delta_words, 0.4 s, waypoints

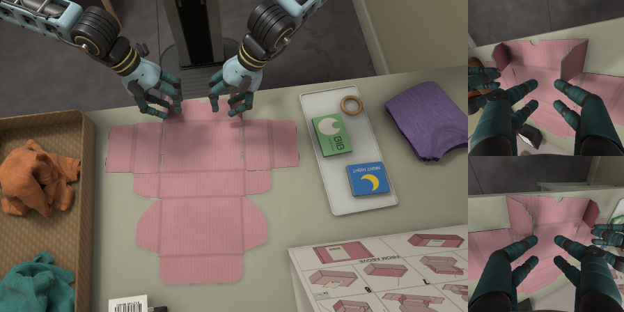R -165 637 348, 45 87 -22, 89 -43 14, 23, tips 19 -20 131, 19 20 131, -19 20 131, -19 -20 131. L -37 637 351, -43 87 -25, 90 42 -9, 23, tips 19 20 131, 19 -20 131, -19 -20 131, -19 20 131. Base. Camera 1507, -2 94 33, 100 2 0

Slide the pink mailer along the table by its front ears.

R left 36 up 11 near 3 cw 4 tipleft 17 open 1t500499500i500500500m500500500r500500500 L right 35 up 11 near 1 ccw 4 tipright 16 open 1t500500500i500500500m500500500r500500500
